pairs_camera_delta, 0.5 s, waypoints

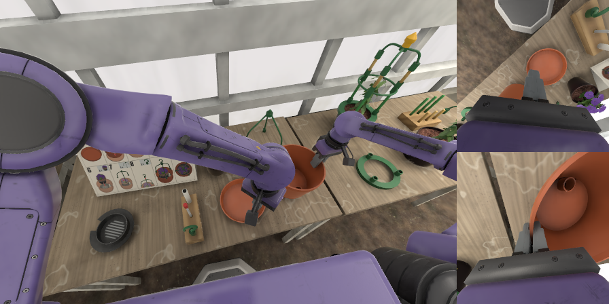R 344 44 727, -12 62 78, -94 19 -29, 9. L 85 150 534, 0 59 81, -81 -48 34, 0. Base. Head -10 54. Camera 742, 0 -59 -81

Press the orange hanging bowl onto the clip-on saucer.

R: position x=-109 y=-35 z=-67 rotation rx=-0.4 ry=-18.4 rz=-25.2 grip=-9 | L: position x=+0 y=+0 z=+0 | base forward=+0 left=+0 turn_left=+0.0
